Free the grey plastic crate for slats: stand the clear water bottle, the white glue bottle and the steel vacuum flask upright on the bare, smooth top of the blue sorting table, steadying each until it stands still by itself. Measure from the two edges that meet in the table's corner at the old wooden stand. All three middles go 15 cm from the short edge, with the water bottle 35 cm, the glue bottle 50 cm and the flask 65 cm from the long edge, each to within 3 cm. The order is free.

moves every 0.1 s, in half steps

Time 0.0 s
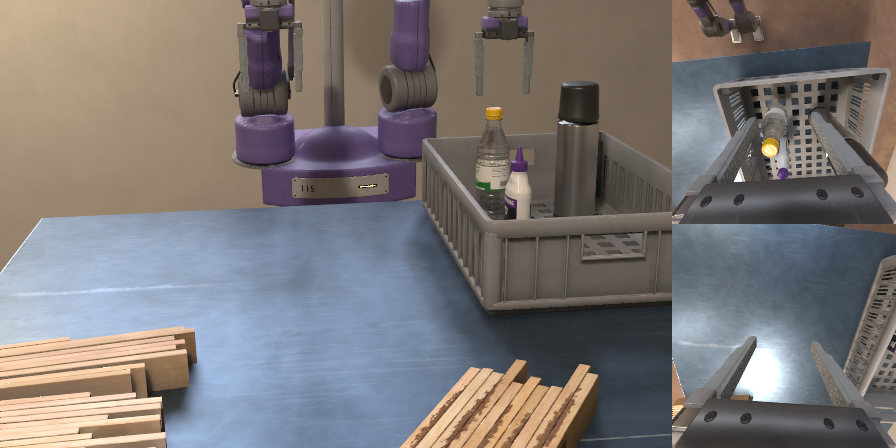C517 R471565664500600500600500508080e460524763 L580577709500600500600500508080e545506807

L500500500500500500495
L498500499
L496500498498500499500
L495498498494500499500
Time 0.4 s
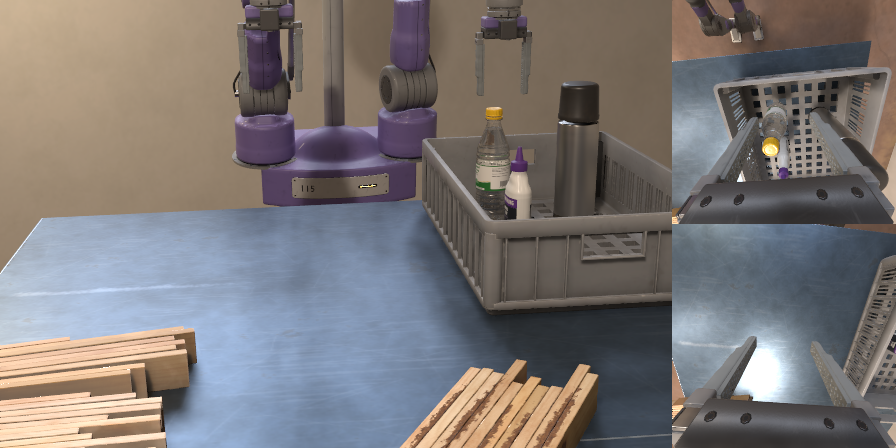C517 R471565664500600500600500508080e460524763 L580577709500600500600500508075e545506807

L490498498489500500500
L488496497483500499500
L488496493473500497500
L485494489464500497500
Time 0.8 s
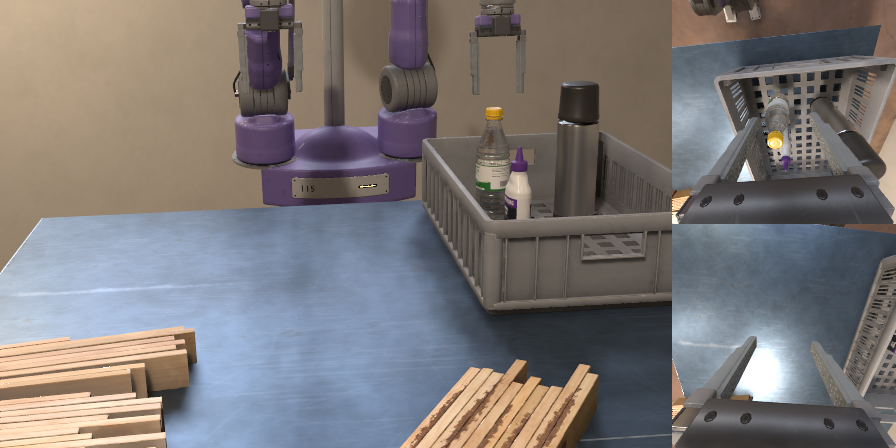C517 R471566663500600500600500508080e460524763 L577576708501599483600500508075e542505814

L483494488462500497500
L484494491464500497500
L486494492470500498500
L489494495481500498500
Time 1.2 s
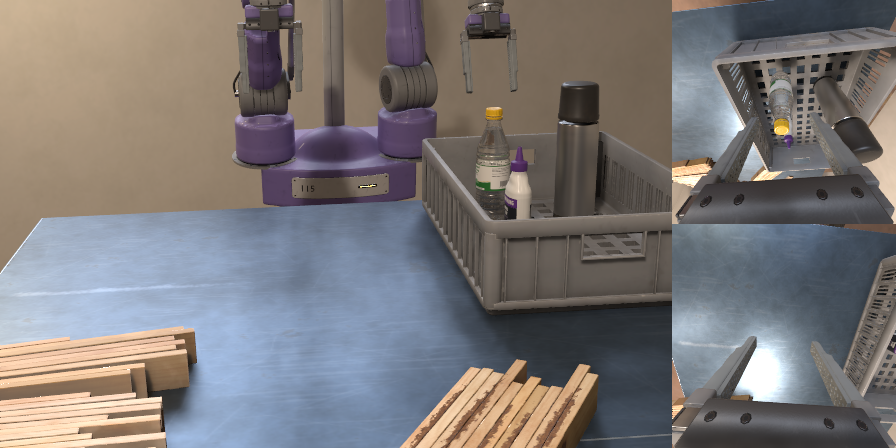C517 R471565664500600500600500508080e460524763 L574575706503592461600500508075e537505827

L490496498490500498500
L492498499496500500500
L495500498
L496500498
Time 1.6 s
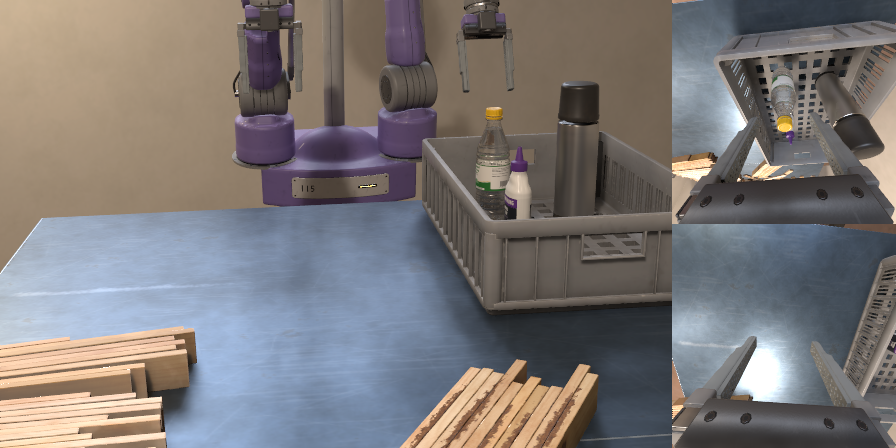C517 R471565664500600500600500508080e460524763 L572574706503591458600500508075e537505830

hold
hold
L500502500
L501514494
L501532483
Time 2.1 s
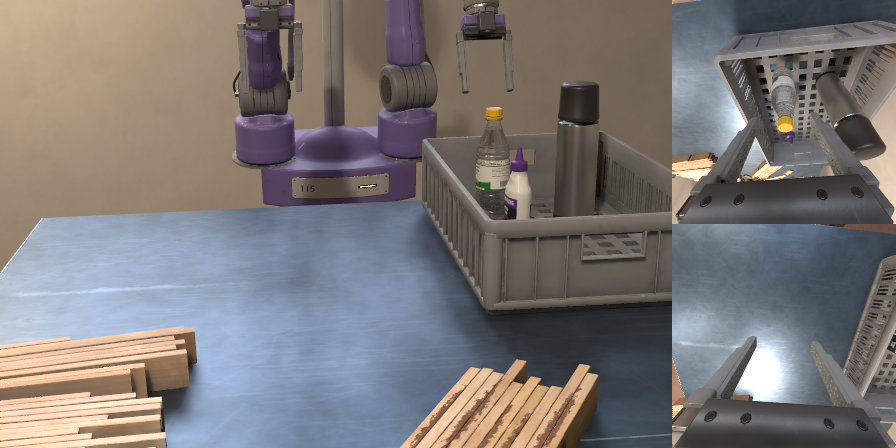C517 R471565664500600500600500508080e460524763 L572575706503591458600500508075e537505829

L501552472
L503570462
L503584458
L503590458
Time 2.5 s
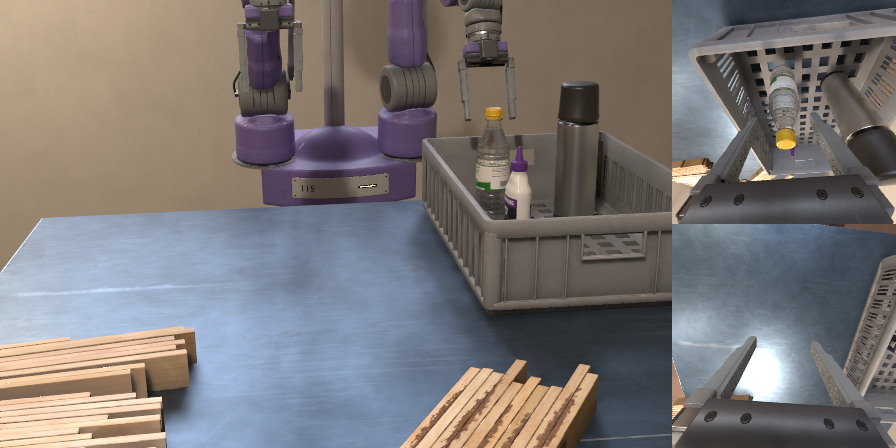C517 R471565664500600500600500508080e460524763 L573590698503591458600500508075e541505820

L503582462
L503568469500500500493
L501550477
L500534485
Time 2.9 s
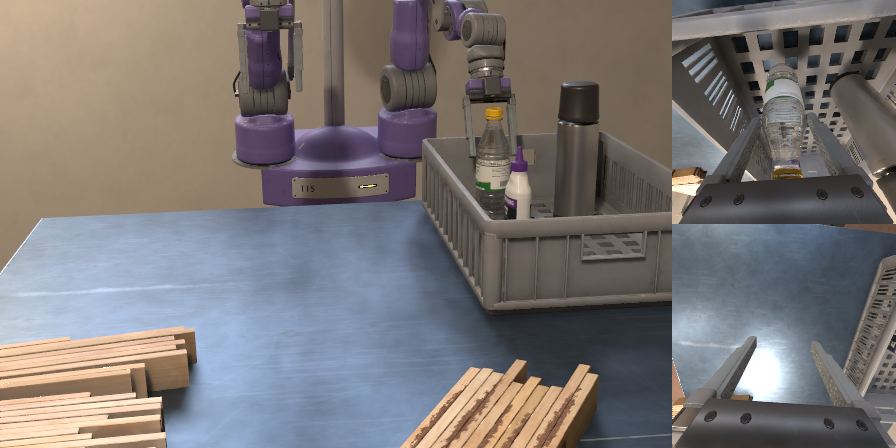C517 R472566663500600500600500508080e460524763 L573605691503591458600500508068e544506808

L501516494
L501504498
hold
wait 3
L500500500500500500493
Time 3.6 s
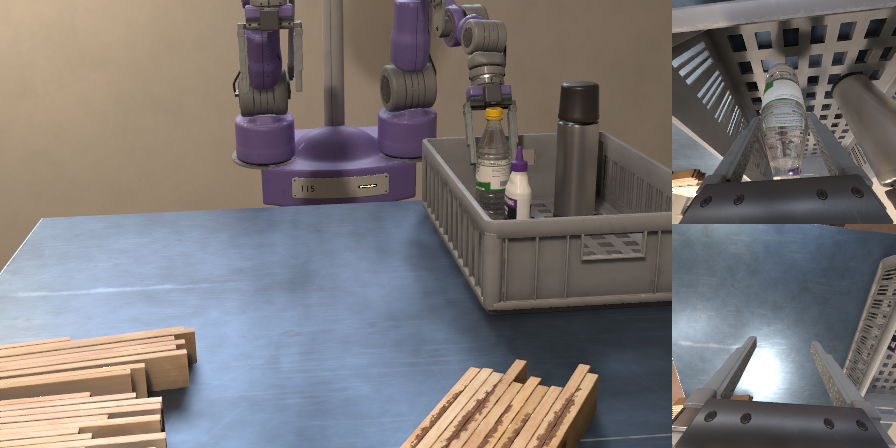C517 R471565664500600500600500508080e460524763 L573607690503591458600500508068e545507806

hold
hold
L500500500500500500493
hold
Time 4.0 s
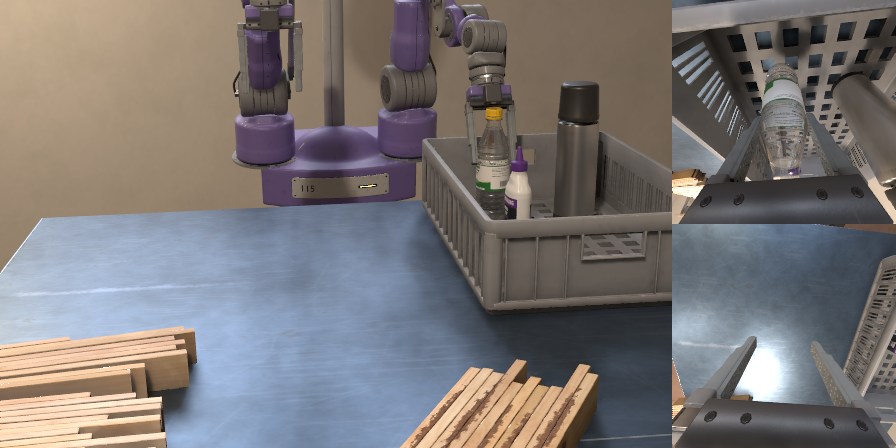C517 R471565664500600500600500508080e460524763 L573607690503591458600500508063e545507806

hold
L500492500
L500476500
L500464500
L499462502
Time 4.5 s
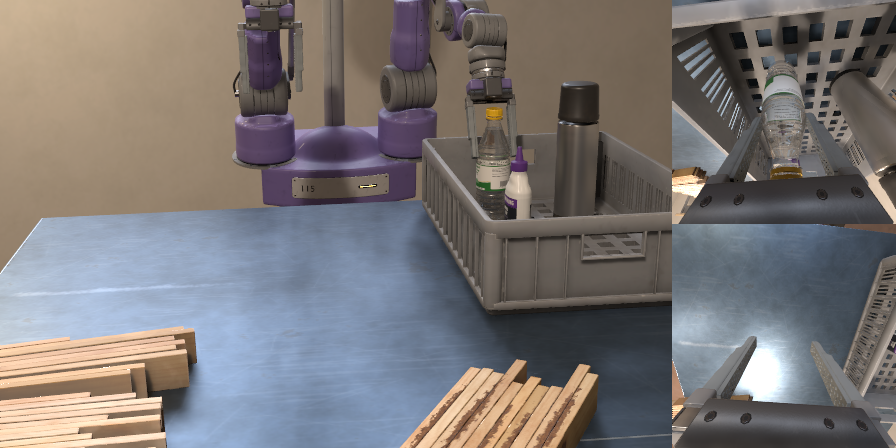C517 R472566663500600500600500508080e460524763 L573604690503591458600500508063e544506808

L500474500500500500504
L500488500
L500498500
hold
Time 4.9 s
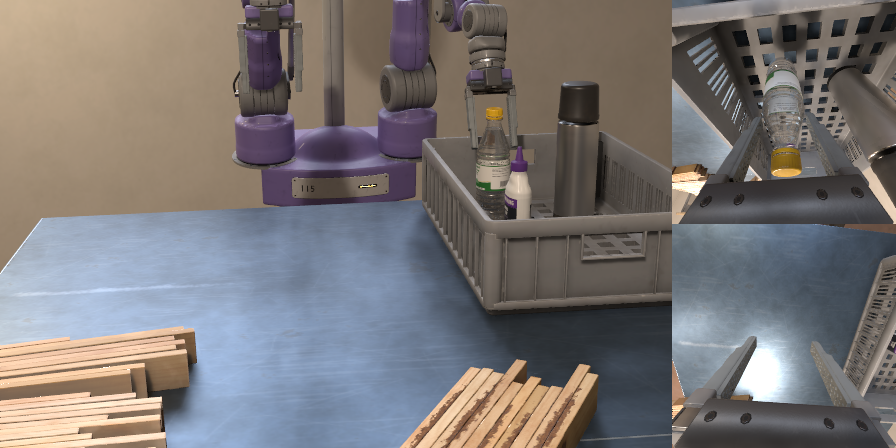C517 R471565664500600500600500508080e460524763 L573599690503591458600500508064e544506809

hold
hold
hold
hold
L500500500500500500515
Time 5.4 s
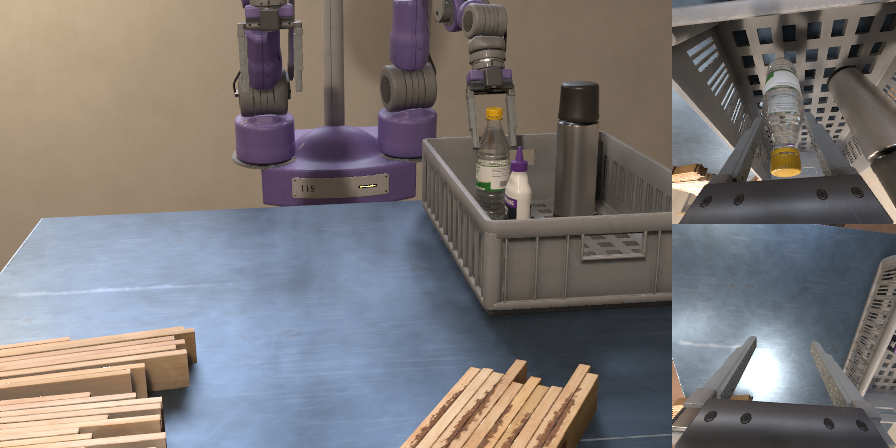C517 R471565664500600500600500508080e460524763 L573599690503591458600500508060e544506809

hold
hold
hold
hold
hold
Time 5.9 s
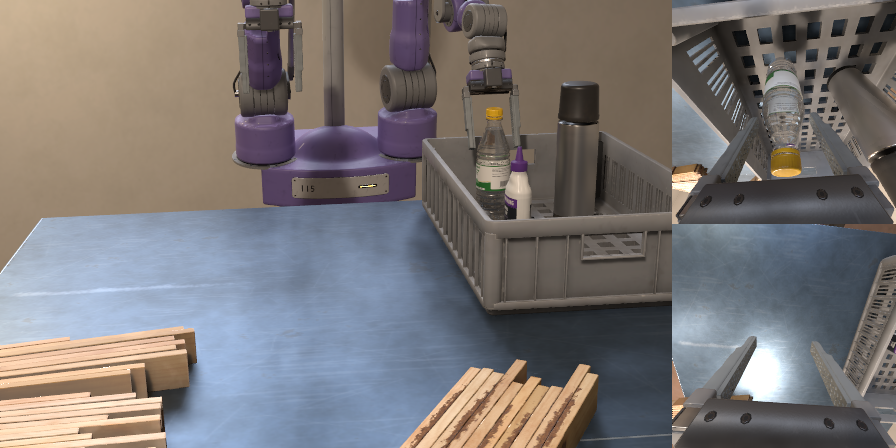C517 R471565664500600500600500508080e460524763 L573599690503591458600500508075e544506809

L498508504
L499518506
L499526508
L499528508500500500493
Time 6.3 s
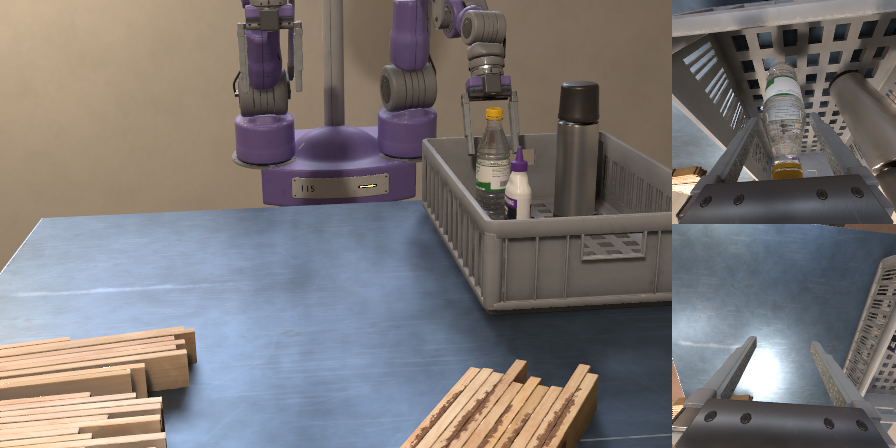C517 R471565664500600500600500508080e460524763 L573603691503591458600500508075e544506809

L499526502
L502520496
L500512496
hold
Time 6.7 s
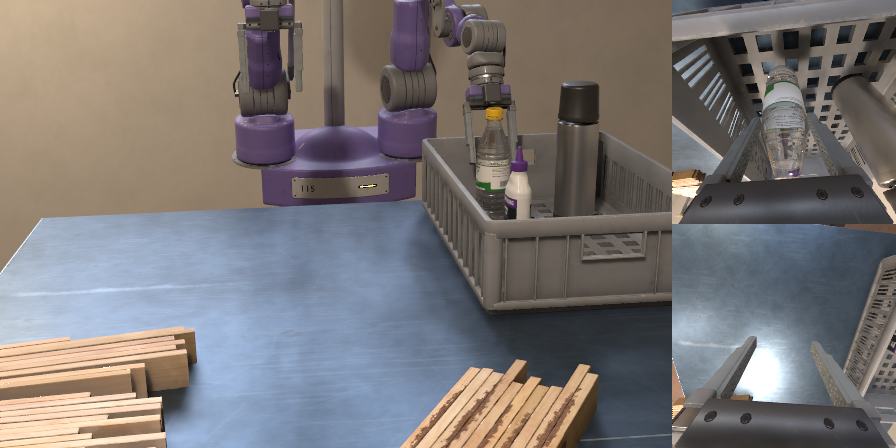C517 R471566663500600500600500508080e460524763 L573607691503591458600500508068e544506806

L500500500
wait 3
L500500500500500500493
hold
hold
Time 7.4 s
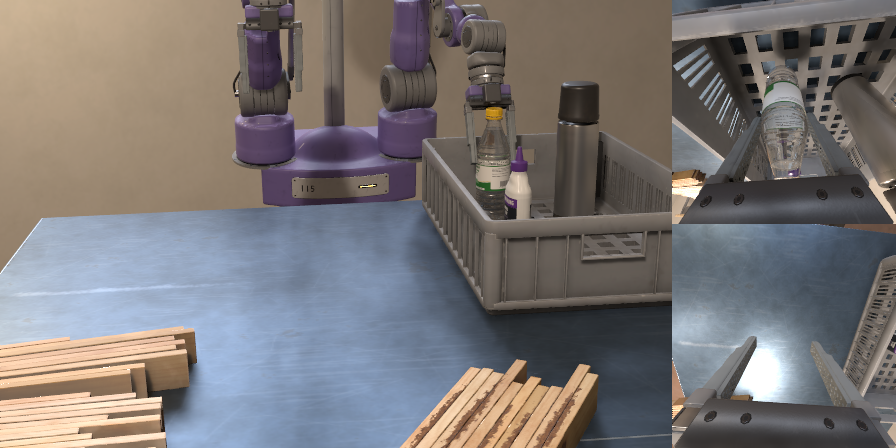C517 R471565664500600500600500508080e460524763 L573607691503591458600500508064e545506806

L500500500500500500493
hold
hold
L500492500
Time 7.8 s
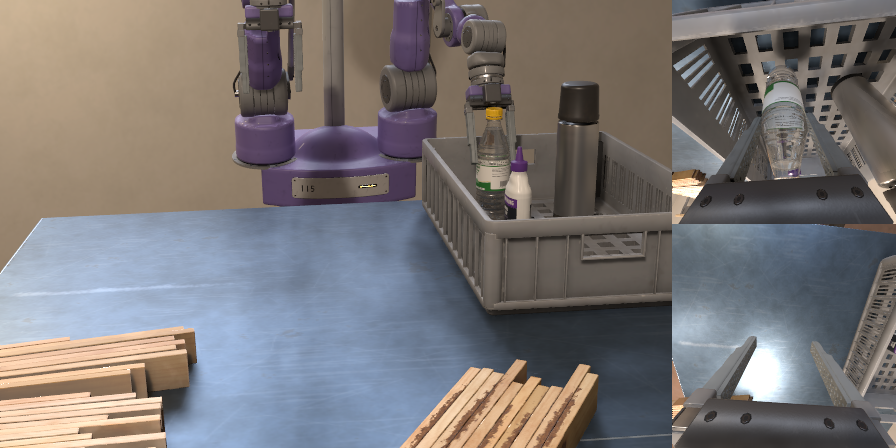C517 R471566664500600500600500508080e460524763 L573607691503591458600500508063e545507806

L500476500
L500464500
L499462502
L499468502
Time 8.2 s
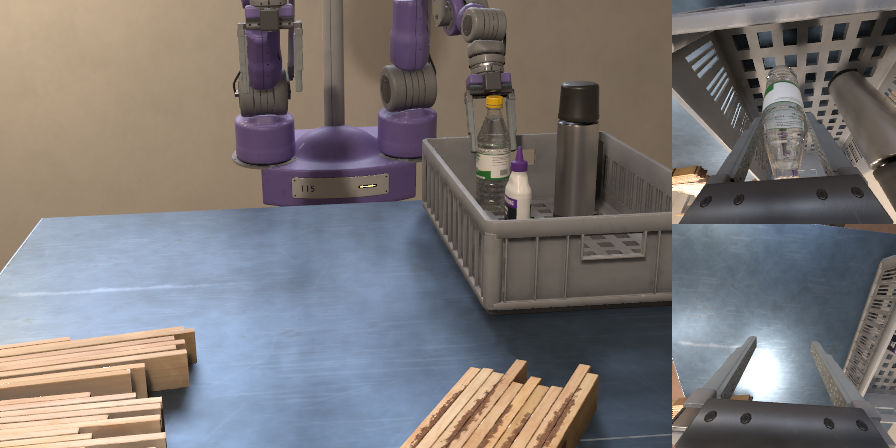C517 R471565663500600500600500508080e460524763 L573601691503591458600500508063e544506809

hold
L500492500
hold
hold
R484500506 L499482502
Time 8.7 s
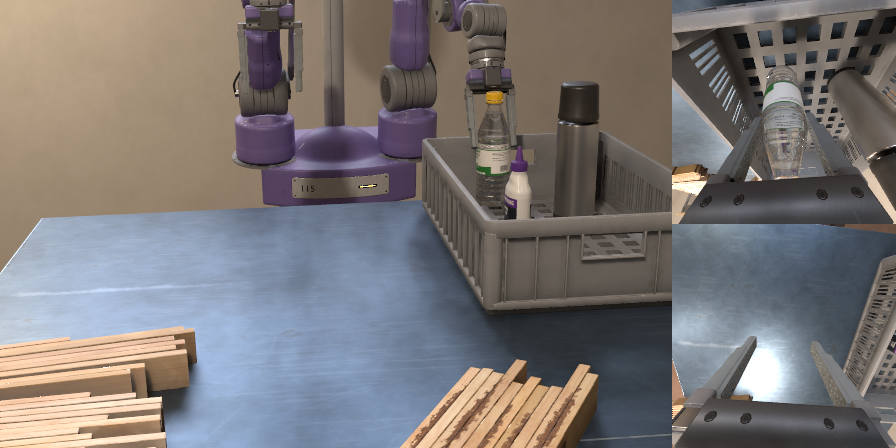C517 R472566663500600500600500508080e460524763 L573599691503591458600500508063e543506810

R466500513 L497462501
R439500524 L491434500
R421498531 L484414502
R405498537 L469402502
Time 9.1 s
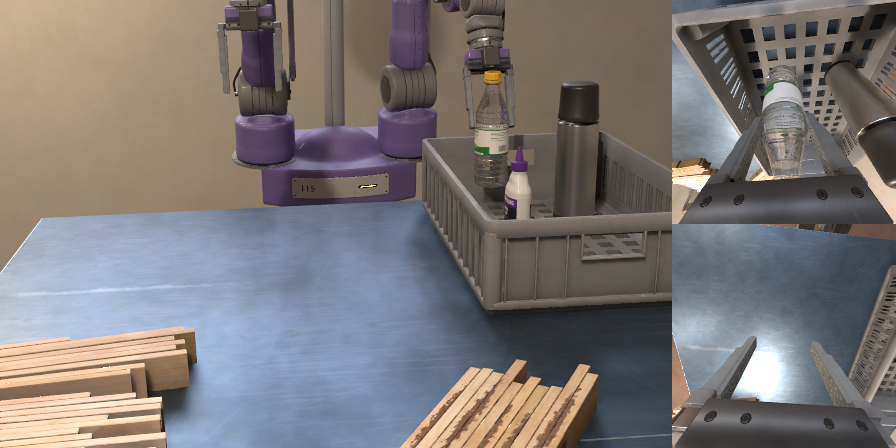C517 R460566668500600500600500508080e456519769 L572587691503591458600500508063e542505814

R398500538 L454400500
R395500539 L437408499
R395500539 L422422499
R395500541 L409438499
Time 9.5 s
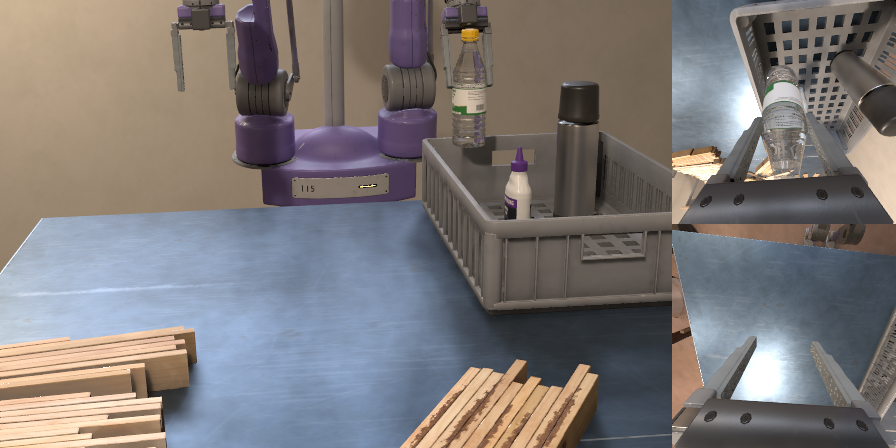C517 R438566676500600500600500508080e451514778 L559568691504591458600500508063e542505820

R395500541 L400452500
R395500539 L392468498
R394500539 L390482498
R395500539 L388494497
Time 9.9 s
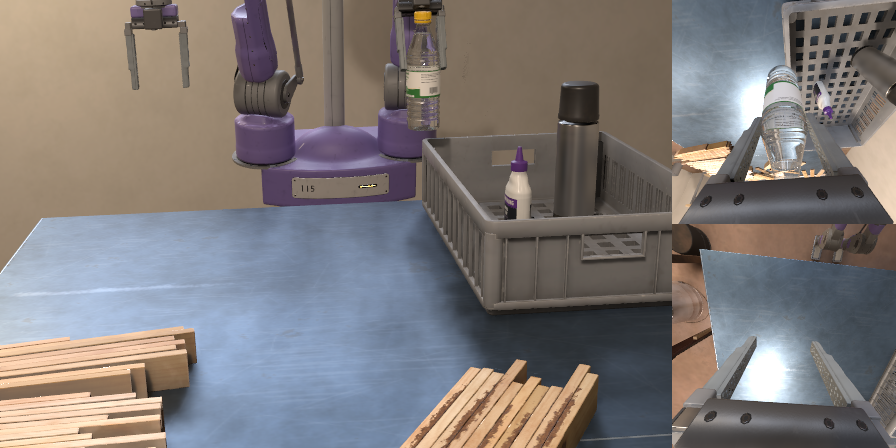C517 R419566684501600500600499508080e447512783 L540561691504591458600500508063e544505820

R395500539 L387500499
R395500539 L389508499
R395500539 L389512499
R403500536 L389518499
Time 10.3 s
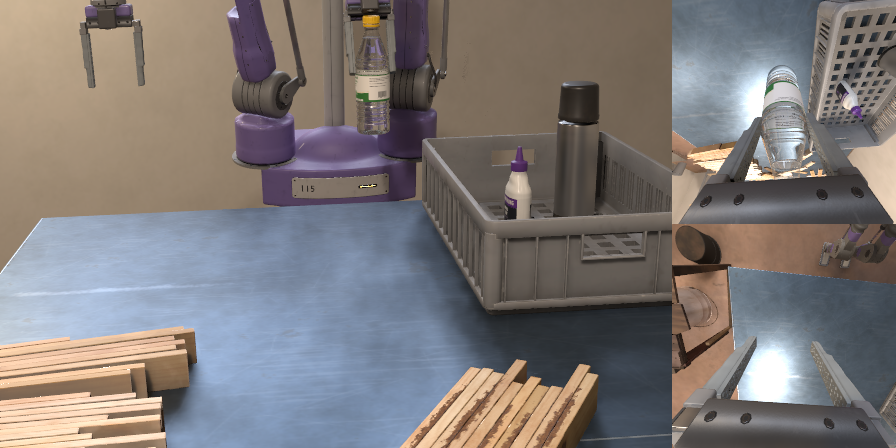C517 R394566693501600500600499508080e443512784 L513563690504591458600500508063e544505815

R417500531 L392522498
R438500523 L393528499
R460500517 L393532499
R481500509 L395534500
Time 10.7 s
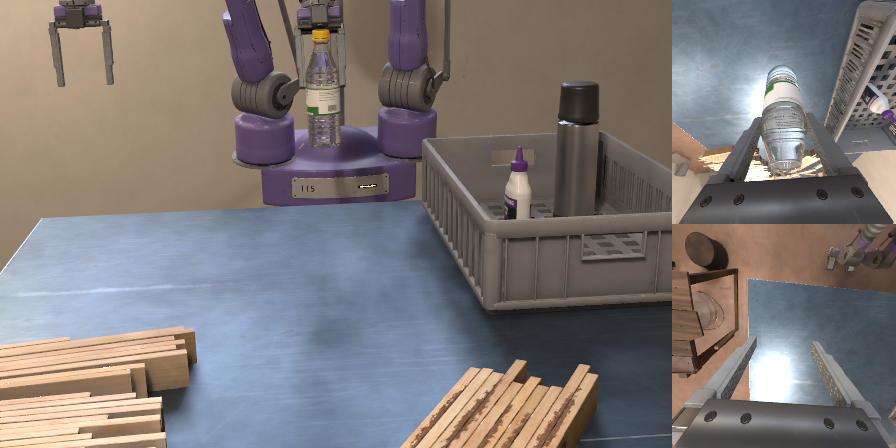C517 R380566699501600500600499508080e439513783 L490569690504591458600500508063e540507806

L395536500
L398540499
R500500500 L398544499
L400546500
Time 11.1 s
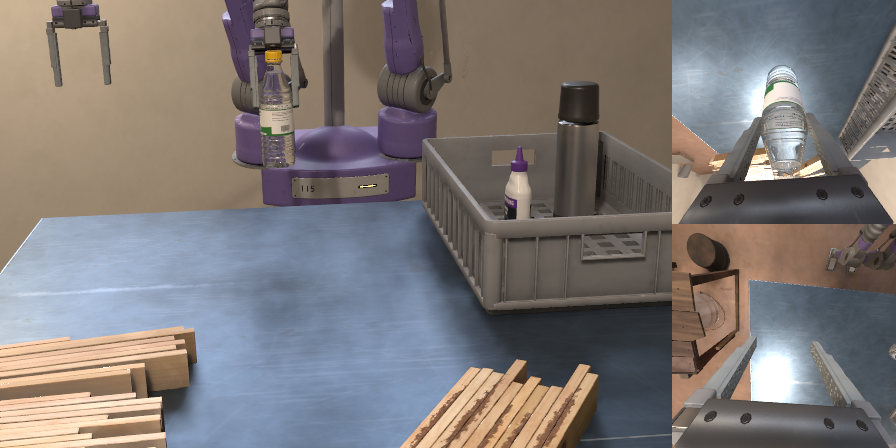C517 R379566699500600500600500508080e438513783 L468578690504591458600500508063e531510797

L402548501
L404554500
L406558500
L412562501
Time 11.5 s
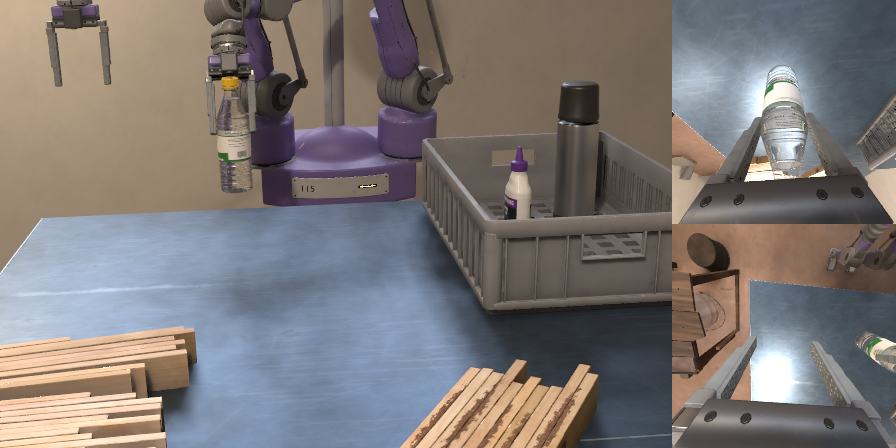C517 R379566699500600500600500508080e438513783 L447590690504591458600500508063e518516788

L419564500
L441564500
L462556501
L484540502
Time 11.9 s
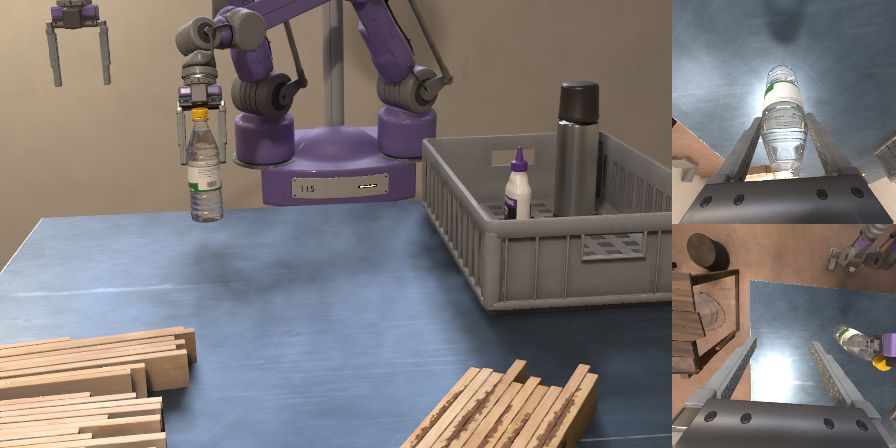C517 R379566699500600500600500508080e438513783 L434604690503591458600500508063e508524782

L496526500
L502518501
L502514501
hold
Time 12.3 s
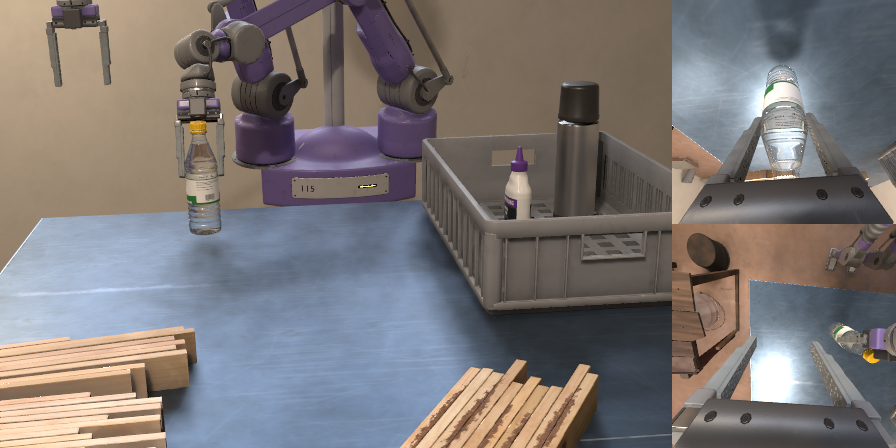C517 R379566699500600500600500508080e438513783 L433610690503591458600500508063e507525781

hold
L500502500500500500512
hold
hold
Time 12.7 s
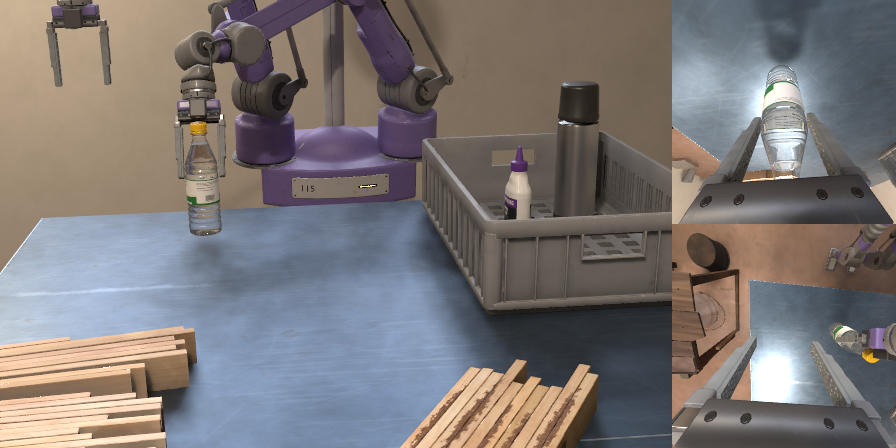C517 R379566699500600500600500508080e438513783 L433610690503591458600500508073e507525781

hold
hold
hold
L499484506
L498468514
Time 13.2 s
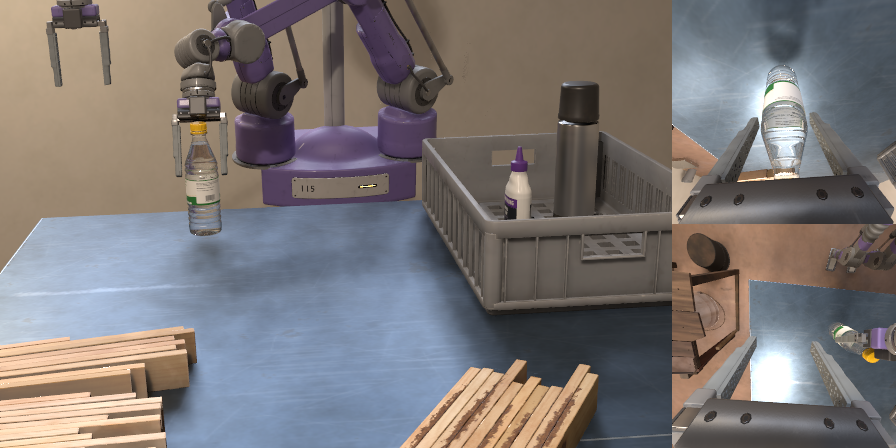C517 R379566699500600500600500508080e438513783 L433608691503591458600500508075e507525782

L499452523
L499438528
L503422528
L512412523
